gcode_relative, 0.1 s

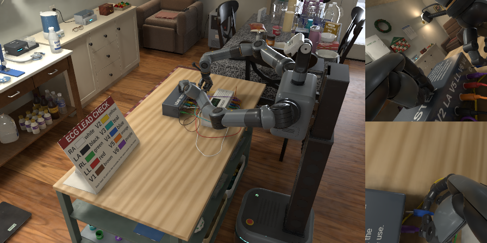R 637 -340 36, 24 44 -87, -38 -78 -50, 0, tips 17 33 107, 25 54 109, 6 45 63, -14 43 57. L 706 -211 96, 33 -41 -85, -53 66 -53, 0, tips 16 -49 120, 24 -54 125, 6 -54 125, -13 -52 121. Base. Camera 51 1495 1129, 30 -76 -57, -93 -36 0

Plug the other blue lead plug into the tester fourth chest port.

T1 G91 G1 X1.3 Y-0.2 Z-0.8
T2 M100 (thumb) -0.5 4.5 3.0
T2 M100 (index) 0.0 -2.4 1.4
T2 M100 (middle) 0.0 -1.5 1.0
